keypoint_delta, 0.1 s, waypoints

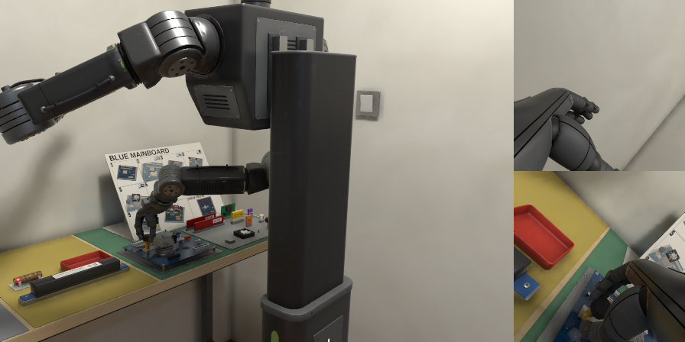R -301 453 1223, -1 100 0, -75 0 67, 31, tips 14 21 104, 20 59 105, 7 68 107, -9 34 55, -18 33 50. L -449 25 1312, 74 -18 65, 67 27 -69, 81, tips 13 10 103, 18 -89 104, 3 -89 105, -11 -90 102, -24 -88 86. Base. Camera 1330, 0 21 98, 100 -2 0

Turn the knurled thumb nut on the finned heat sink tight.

R511502528500499502507500496t499500500i500499500m498489498r500500499l499500499 L501500501500500499501499499 B500500499
